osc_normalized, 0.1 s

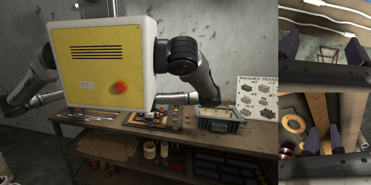R 315 -89 28, 0 0 -100, -100 6 0, 23. L 311 440 61, 0 0 -100, 0 -100 0, 94. Base. Camera -451 -207 573, 90 22 -38, 22 -97 -4

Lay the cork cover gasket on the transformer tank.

[0.000, 0.000, 0.056, 0.000, 0.000, 0.000, 0.61, 0.000, 0.000, 0.000, 0.000, 0.000, 0.000, -1.00, 0.000, 0.000, 0.000]
